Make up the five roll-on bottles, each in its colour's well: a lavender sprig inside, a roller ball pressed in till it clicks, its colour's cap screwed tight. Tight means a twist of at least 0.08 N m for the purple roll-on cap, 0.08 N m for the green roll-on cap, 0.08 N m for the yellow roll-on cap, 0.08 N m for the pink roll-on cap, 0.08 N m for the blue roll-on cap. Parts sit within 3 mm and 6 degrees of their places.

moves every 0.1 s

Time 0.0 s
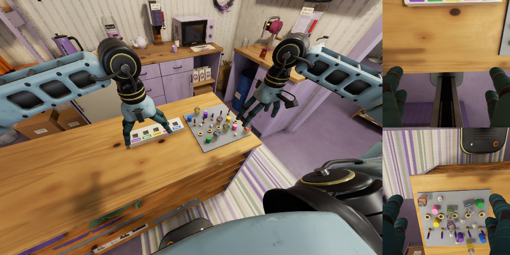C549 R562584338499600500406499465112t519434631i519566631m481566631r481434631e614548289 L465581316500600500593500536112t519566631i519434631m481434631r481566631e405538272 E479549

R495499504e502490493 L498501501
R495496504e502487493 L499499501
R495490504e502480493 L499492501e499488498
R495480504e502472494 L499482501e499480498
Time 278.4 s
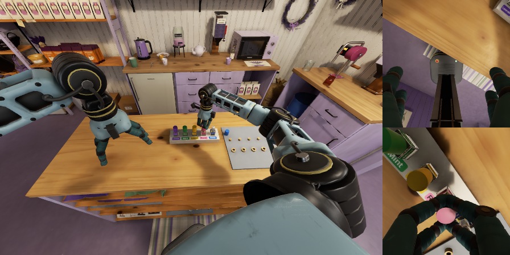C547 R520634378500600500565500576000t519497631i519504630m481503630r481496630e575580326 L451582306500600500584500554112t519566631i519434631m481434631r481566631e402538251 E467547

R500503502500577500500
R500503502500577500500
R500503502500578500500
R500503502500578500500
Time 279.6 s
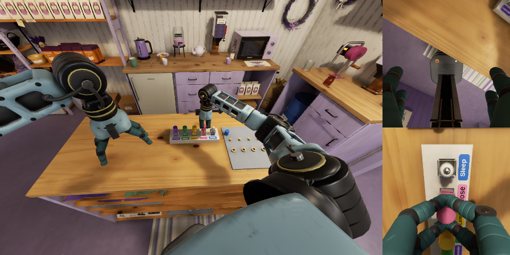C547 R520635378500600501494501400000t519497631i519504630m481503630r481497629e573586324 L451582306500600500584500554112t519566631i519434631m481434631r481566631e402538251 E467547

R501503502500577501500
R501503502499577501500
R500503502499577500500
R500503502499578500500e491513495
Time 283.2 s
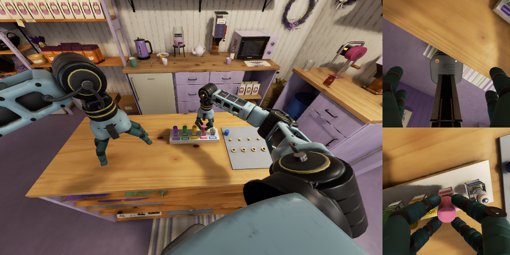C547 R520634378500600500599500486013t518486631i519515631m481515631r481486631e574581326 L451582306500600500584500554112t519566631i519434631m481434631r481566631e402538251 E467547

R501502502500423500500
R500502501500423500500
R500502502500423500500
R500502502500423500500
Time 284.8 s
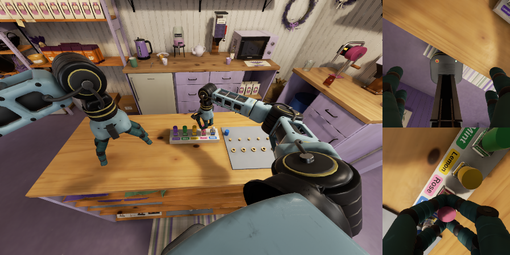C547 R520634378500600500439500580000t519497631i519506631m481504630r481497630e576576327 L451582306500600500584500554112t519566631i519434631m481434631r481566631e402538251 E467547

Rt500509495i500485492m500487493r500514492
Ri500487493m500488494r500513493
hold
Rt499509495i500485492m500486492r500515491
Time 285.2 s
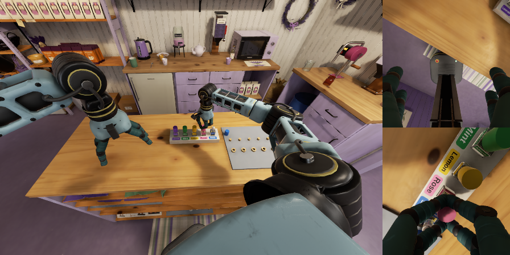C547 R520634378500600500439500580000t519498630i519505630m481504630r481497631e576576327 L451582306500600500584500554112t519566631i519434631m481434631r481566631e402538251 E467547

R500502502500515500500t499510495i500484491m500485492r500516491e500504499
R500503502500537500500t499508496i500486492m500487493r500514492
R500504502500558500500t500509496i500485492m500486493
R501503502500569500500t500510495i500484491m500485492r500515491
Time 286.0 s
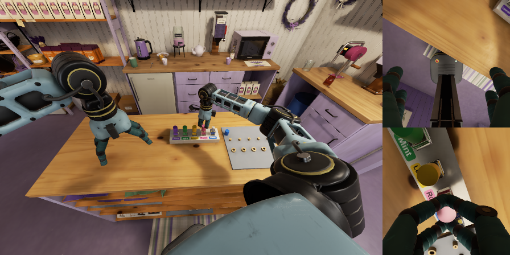C547 R520634378500600500543500590000t519497630i519505630m481504630r481498630e575579327 L451582306500600500584500554112t519566631i519434631m481434631r481566631e402538251 E467547

R500503502500577500500r500515491
R500503502500577500500
R501503502500577500500
R501503502500577500500m500484491r500516491
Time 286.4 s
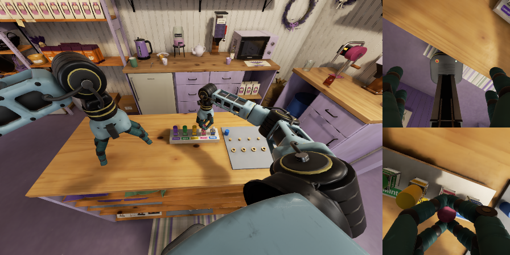C547 R520634378500600500596500529000t519497630i519505630m481504630r481498630e575580326 L451582306500600500584500554112t519566631i519434631m481434631r481566631e402538251 E467547

R501503502500576500500i500483491
R500503502500576500500e499509496
R500503502500577500500
R500503502500577500500
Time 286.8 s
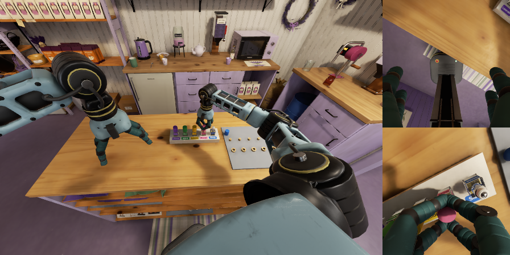C547 R520634378500600500586500450000t519497630i519505630m481504630r481498630e574583325 L451582306500600500584500554112t519566631i519434631m481434631r481566631e402538251 E467547

R500503502500577500500
R500503502500577500500
R500503502500577500500
R501503502500577500500
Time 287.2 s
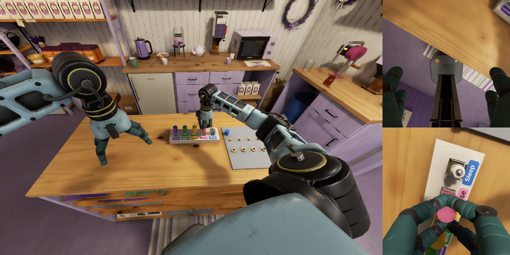C547 R520635378500600500521500402000t519497630i519504630m481504630r481498630e573585325 L451582306500600500584500554112t519566631i519434631m481434631r481566631e402538251 E467547

R500502502500577500500
R500503502500576500500e495512495
R500503502500576500500
R500503502500577501500
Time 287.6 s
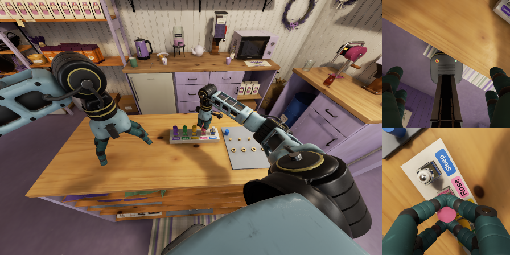C547 R520635378500600501443501418000t519497630i519504630m481504630r481498630e572588323 L451582306500600500584500554112t519566631i519434631m481434631r481566631e402538251 E467547

R500503502500577501500
R500503502500577501500
R501503502499577500500
R500504502499577500500
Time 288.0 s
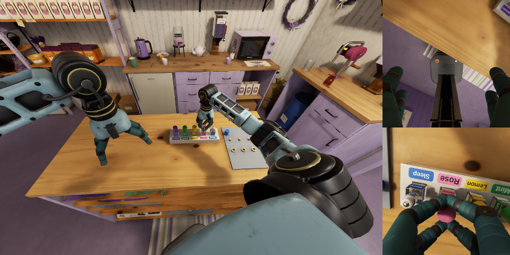C547 R520635378500600501401500487000t519497630i519504630m481504630r481498630e570592322 L451582306500600500584500554112t519566631i519434631m481434631r481566631e402538251 E467547

R500505502499564500500t499508496i500486493m500487493r500513493e490513494
R500506502500545500500t499500498i500496497m500497497r500502497
R500506502500525500500t499491500i500507500m500507500r500491500
R500506502t500489501i500510501m500510501r500488501
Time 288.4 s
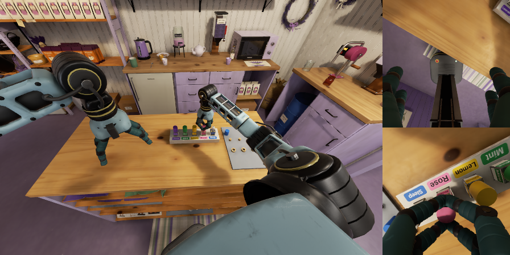C547 R520635378500600500410500543000t519495629i519504629m481505629r481497629e567595321 L451582306500600500584500554112t519566631i519434631m481434631r481566631e402538251 E467547

Rt500489502i500512502m500512502r500486502
Rt500493501i500511502r500489502
Rt500498500i500505501m500503501r500496501
Ri500501500r500500501
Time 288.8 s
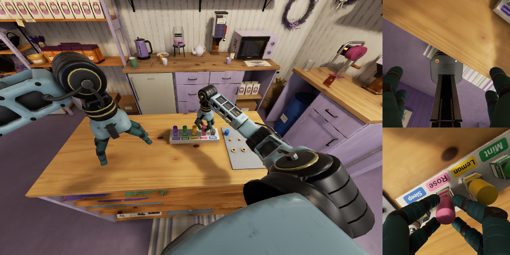C547 R520636378500600500411500546016t519484631i519516631m481515631r481484631e567595320 L451582306500600500584500554112t519566631i519434631m481434631r481566631e402538251 E467547

Rt500501500i500498500m500499500r500502500
hold
R501501502500498500500t500493500i500507500m500507500r500493500
R501496502500491500500t500491500i500509500m500509500r500491500
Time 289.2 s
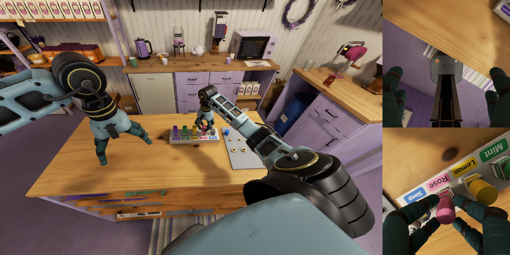C547 R520636378500600500411500545020t519481631i519518631m481518631r481482631e567595320 L451582306500600500584500554112t519566631i519434631m481434631r481566631e402538251 E467547

R500491502500481500500
R500491502500463500500
R500495502500446500500
R500499502500435500500
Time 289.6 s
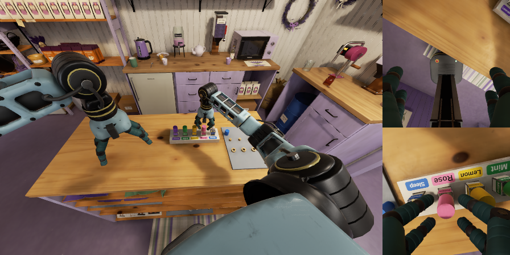C547 R520633378500600501400500507031t519476631i519524631m481524631r481476631e568593322 L451582306500600500584500554112t519566631i519434631m481434631r481566631e402538251 E467547

R501501502500429500500
R500502502500428500500
R500502502500427500500
R500502502500427500500
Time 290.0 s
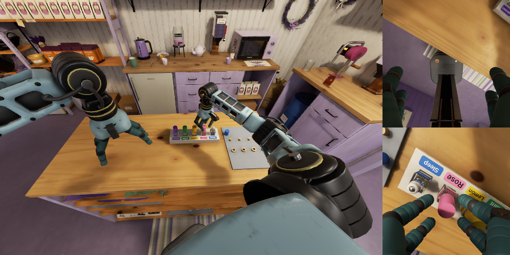C547 R520633378500600501424500435031t519476631i519524631m481524631r481476631e571589323 L451582306500600500584500554112t519566631i519434631m481434631r481566631e402538251 E467547

R500502502500427500500
R501502502500427500500e505493502
R501502502500427500500
R501502502500427500500
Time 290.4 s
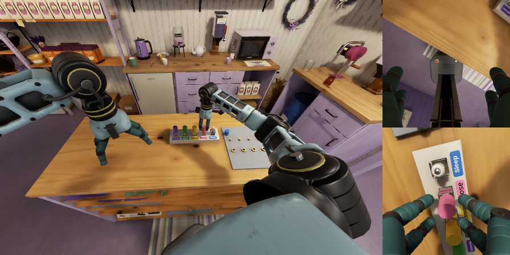C547 R520633378499600500493500400031t519476631i519524631m481524631r481476631e573586324 L451582306500600500584500554112t519566631i519434631m481434631r481566631e402538251 E467547

R500502502500426500500
R500502501500426499500
R500501502500426500500
R500502502500427500500
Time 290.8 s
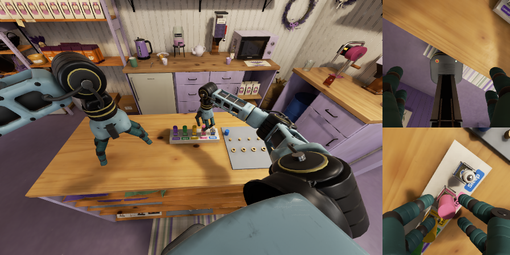C547 R520633378500600500566500425031t519476631i519524631m481524631r481476631e574583325 L451582306500600500584500554112t519566631i519434631m481434631r481566631e402538251 E467547

R500502502500427500500
R500502501500427500500
R500502502500427500500
R501501502500427500500
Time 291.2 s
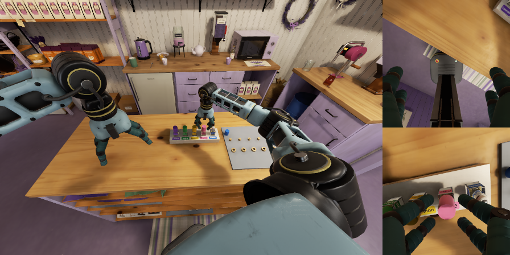C547 R520633378500600500599500484031t519476631i519524631m481524631r481476631e574581326 L451582306500600500584500554112t519566631i519434631m481434631r481566631e402538251 E467547

R501502502500427500500
R500502502500426500500
R500502502500426500500
R500502502500427500500
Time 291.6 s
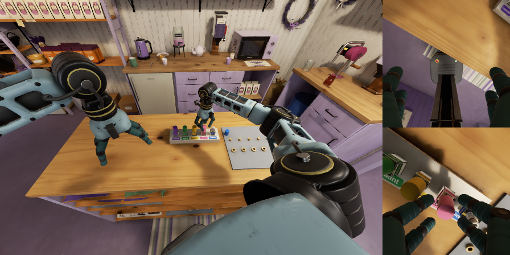C547 R520633378500600500574500567031t519476631i519524631m481524631r481476631e575579327 L451582306500600500584500554112t519566631i519434631m481434631r481566631e402538251 E467547

R502502501499430500500
R506503501499442500500
R511504501499457500500
R513506501500471500500
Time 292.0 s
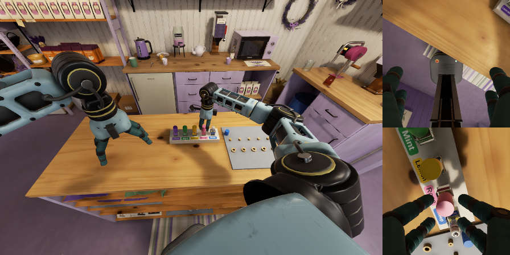C547 R522633378500600500523500597031t519476631i519524631m481524631r481476631e576577327 L451582306500600500584500554112t519566631i519434631m481434631r481566631e402538251 E467547

R513508501500481500500
R509507501500489500500
hold
hold
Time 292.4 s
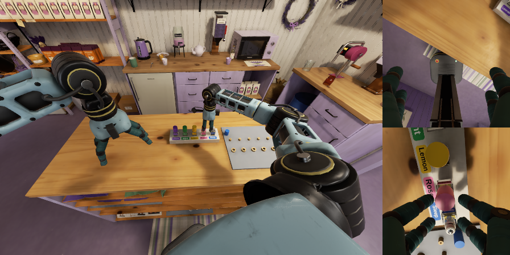C547 R524635378500600500510500600031t519476631i519524631m481524631r481476631e579576326 L451582306500600500584500554112t519566631i519434631m481434631r481566631e402538251 E467547

Rt500505500i500495500m500494500r500506500
hold
Rt500505500i500495500r500506500
Rt500505500i500495500m500494500r500506500
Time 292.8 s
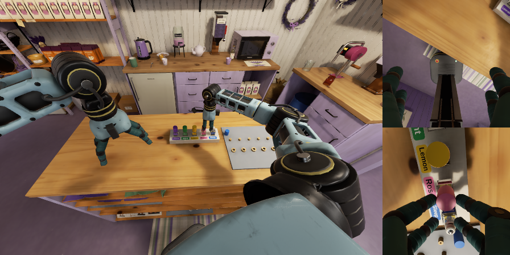C547 R524635378500600500510500600023t519480631i519520631m481518631r481482631e579576326 L451582306500600500584500554112t519566631i519434631m481434631r481566631e402538251 E467547

Rt499500500i500499500m500494500r500506500
Rt500499500m500494500r500506500
Rm500494500r500506500
Rm500494500r500506500
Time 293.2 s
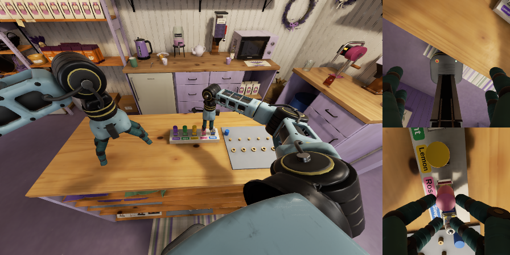C547 R524635378500600500510500600024t519479632i519520632m481511631r481489631e579576326 L451582306500600500584500554112t519566631i519434631m481434631r481566631e402538251 E467547

Rm500494500r500506500
Rm500494500r500506500
Rt500505498i500492497m500494497r500506497
Rt500514495i500480492m500484491r500516491
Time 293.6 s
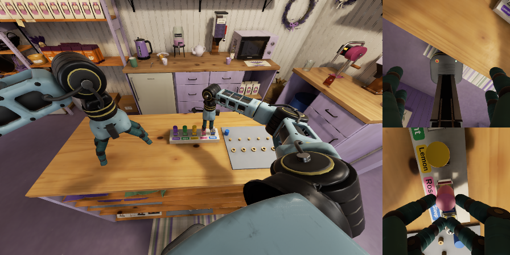C547 R524635378500600500510500600022t519480631i519518631m481506631r481494631e579576326 L451582306500600500584500554112t519566631i519434631m481434631r481566631e402538251 E467547

Rt500520491i500470485m500474482r500526482
Rt500521490i500468483m500473481r500527481
Rt500520491
Rm500474482
Rt500519492
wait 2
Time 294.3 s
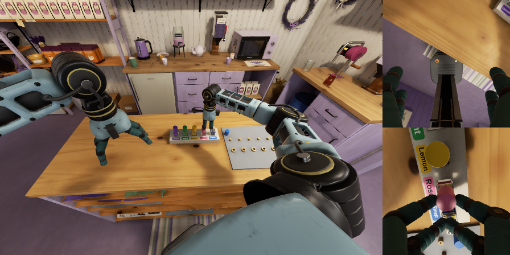C547 R524635378501600500510500600019t519483630i519518631m481505630r481495630e579576326 L451582306500600500584500554112t519566631i519434631m481434631r481566631e402538251 E467547

R500502500500508500500
R500502499500515500500
R500502498500522500500
R500502498500525500500
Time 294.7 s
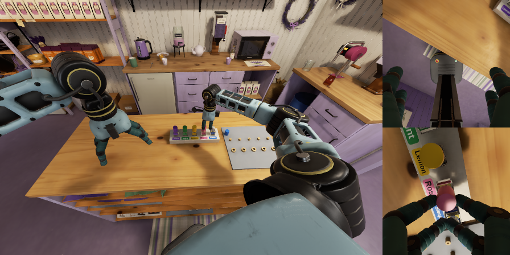C547 R524635377501600500525500597019t519483630i519518631m481505630r481495630e579576325 L451582306500600500584500554112t519566631i519434631m481434631r481566631e402538251 E467547

R499502498499526501500
R498502498499526501500
R498502498499526501500
R498502498500526500500
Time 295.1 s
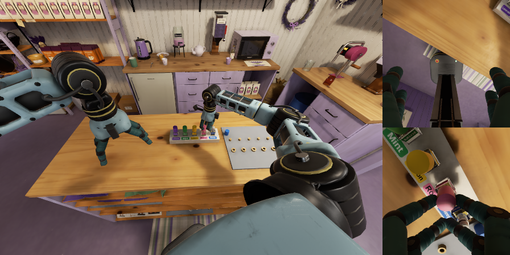C547 R524635376500600500551500586019t519482630i519518631m481505630r481495630e580577325 L451582306500600500584500554112t519566631i519434631m481434631r481566631e402538251 E467547

R498502498500526500500e501504498
R498502498500526500500
R497502498500526500500
R497502499500526500500
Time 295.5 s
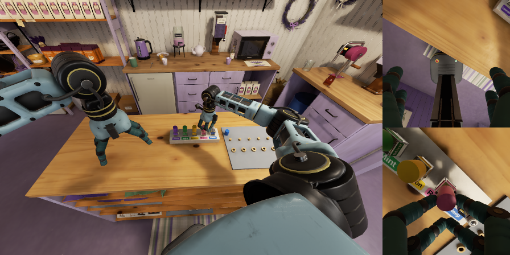C547 R523635375500600500573500568019t519483630i519518631m481505630r481495630e580578324 L451582306500600500584500554112t519566631i519434631m481434631r481566631e402538251 E467547

R497502499499526500500
R497502499499526500500
R496502500500526500500
R496502500500526500500
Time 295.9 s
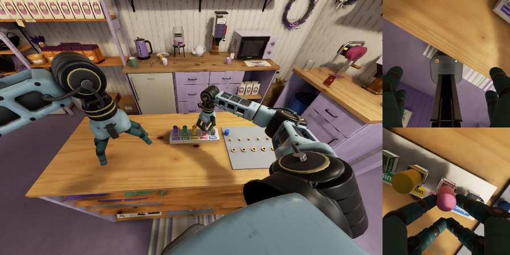C547 R522635374500600500588500548019t518482630i519518631m481505630r481495630e579579324 L451582306500600500584500554112t519566631i519434631m481434631r481566631e402538251 E467547

R496502500500526500500
R496502500500526501500
R496502501500526501500
R496502501500525501500
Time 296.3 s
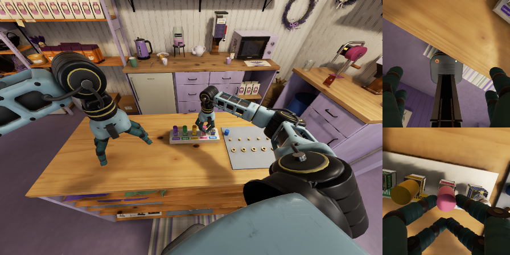C547 R521635373500600500598500519019t518482630i519518631m481505630r481495630e578580324 L451582306500600500584500554112t519566631i519434631m481434631r481566631e402538251 E467547

R497502501499519500500
hold
hold
R500502502500502500500
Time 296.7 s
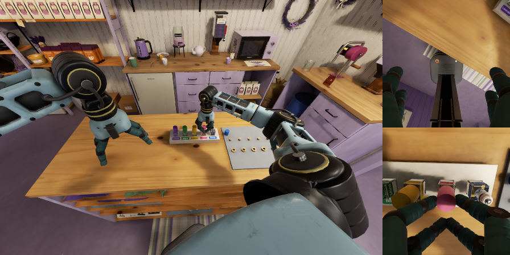C547 R520635373500600500600500507019t517482630i519518631m481505630r481495630e578580325 L451582306500600500584500554112t519566631i519434631m481434631r481566631e402538251 E467547

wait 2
Rt501514495i499475489m500480488r500521488
R500503502t500505498i500491497m500493496r500507496
Rt500499500i500501500m500501500r500499500
Rt500497500i500503500m500503500r500497500
Rt501495500i500505500m500504500r500495500
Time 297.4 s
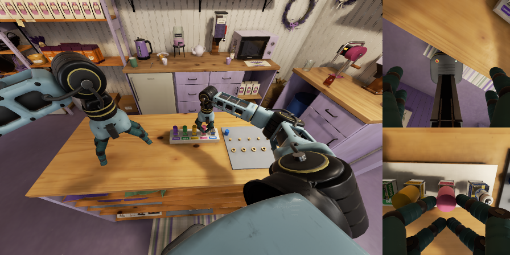C547 R520635373500600500600500506025t517479630i519521631m481508630r481492630e578580325 L451582306500600500584500554112t519566631i519434631m481434631r481566631e402538251 E467547

Rt501493500i500506499m500513500r500486500
Rt501496501i500504500m500513501r500486501
Rt501501501i500499500m500511501
Ri500498500
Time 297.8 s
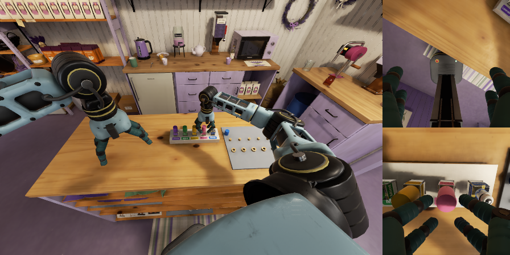C547 R520635373500600500600500506032t518476631i519524631m481520631r481479631e578580325 L451582306500600500584500554112t519566631i519434631m481434631r481566631e402538251 E467547

Ri500498500
R500502503
R500502506r500499500
R500501510
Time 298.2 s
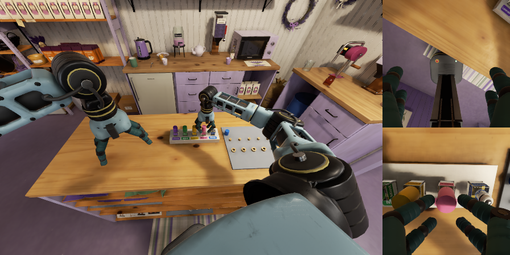C547 R520635374500600500600500506029t518477631i519523631m481522631r481478631e577580325 L451582306500600500584500554112t519566631i519434631m481434631r481566631e402538251 E467547

R500498514
R499495515
R499495512
hold
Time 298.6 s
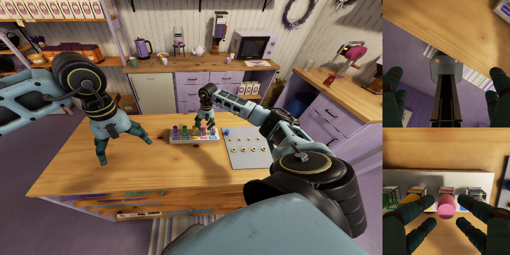C547 R520633377500600500600500506029t518477631i519523631m481522631r481478631e575580326 L451582306500600500584500554112t519566631i519434631m481434631r481566631e402538251 E467547

hold
hold
hold
R503494503500493500500t500497500i500503500m500504500r500496500
R508487503500487500500
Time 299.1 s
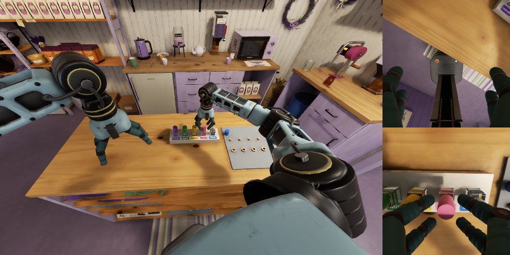C547 R520633378500600500600500507030t518477631i519523631m481523631r481477631e575580326 L451582306500600500584500554112t519566631i519434631m481434631r481566631e402538251 E467547

R522482505500482500500r500497500
R537483506500480500500
R550492508500479500500i500501500
R558502509499479500500
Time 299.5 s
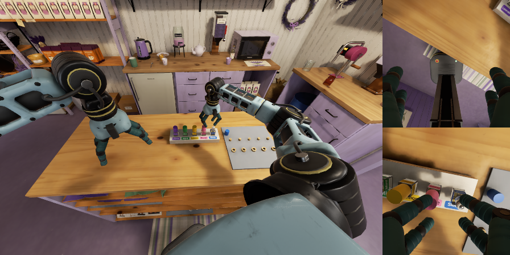C547 R527628379500600500597500524035t518474631i519525631m481526631r481474631e582576325 L451582306500600500584500554112t519566631i519434631m481434631r481566631e402538251 E467547

R562513509499479500500
R561521509499478500500
R556529508500478500500
R549535508500478500500
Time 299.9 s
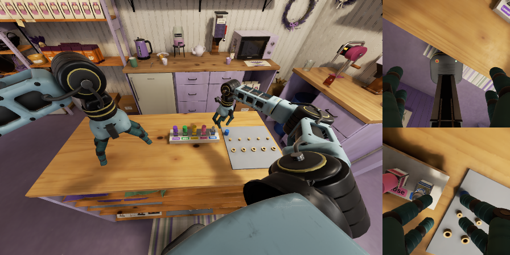C547 R547632381500600499587501549035t518474631i519526631m481526631r481474631e590571320 L451582306500600500584500554112t519566631i519434631m481434631r481566631e402538251 E467547

R536535506500479500500
R524531505501480500500
R512522504501485500500
hold
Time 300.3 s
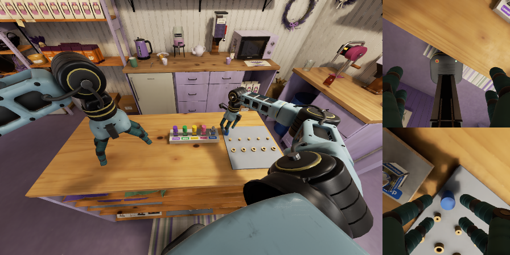C547 R557641382499600500575501566035t518474631i519526631m481526631r481474631e592571318 L451582306500600500584500554112t519566631i519434631m481434631r481566631e401538251 E467547

hold
hold
hold
hold
R500508502t500512500i500488500m500488500r500512500
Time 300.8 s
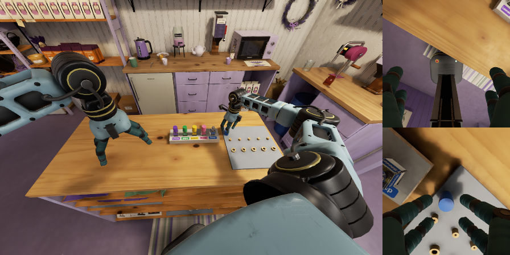C547 R557643383500600500573500569035t518474631i519526631m481526631r481474631e592572318 L451582306500600500584500554112t519566631i519434631m481434631r481566631e402538251 E467547

R501514502499500499500
R501519502t500511500i500488500m500488500r500512500
R501519502t500504498i500495498m500494498r500506498
R500517502t500505500i500496500m500495500r500505500
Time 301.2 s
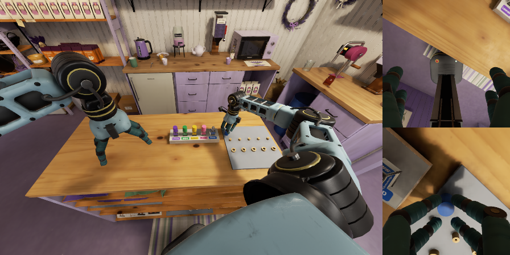C547 R557647383500600499573500569011t518487631i519514631m481513631r481486631e591573318 L451582306500600500584500554112t519566631i519434631m481434631r481566631e402538251 E467547

R500514501t500505500i500496500m500495500r500505500
Rt500503501i500497501
Rt500505500i500496500m500495500r500505500
Rt500505500i500496500m500495500r500505500
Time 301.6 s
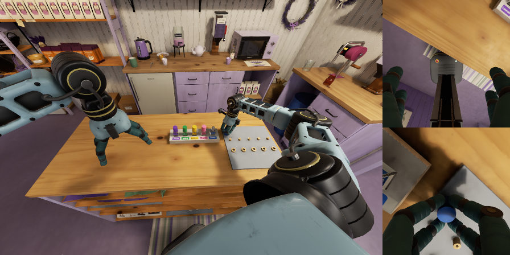C547 R557650382501600499573500569003t518492631i519510631m481509631r481491631e590575319 L451582306500600500584500554112t519566631i519434631m481434631r481566631e402538251 E467547

Ri500495500m500495500r500505500
Ri500495500
Rt500504498i500496498m500495498r500505498
R500501503t500508496i500490495m500489494r500511494
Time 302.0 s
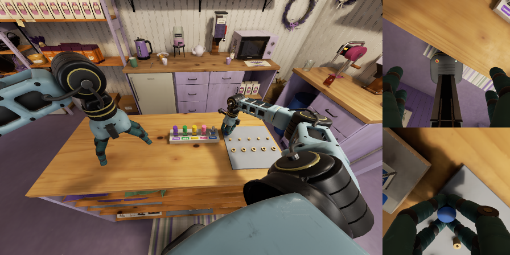C547 R557649382501600499573500569000t519494632i519508632m481507632r481493632e590575319 L451582306500600500584500554112t519566631i519434631m481434631r481566631e402538251 E467547

R497495502500494500500t500512494i500484492m500483491r500517491
R493485501500487500500i500483492m500482491r500518491
R485472499500482500500t500511495i500484492r500517491
R476461498500480500500
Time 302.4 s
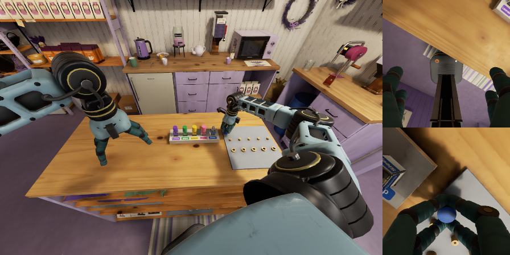C547 R555645382501600500565500576000t519496631i519507631m481506631r481495631e591573318 L451582306500600500584500554112t519566631i519434631m481434631r481566631e402538251 E467547

R468455496500479500500
R462452495500478500500
R458454495499478500500
R458460495499478500500
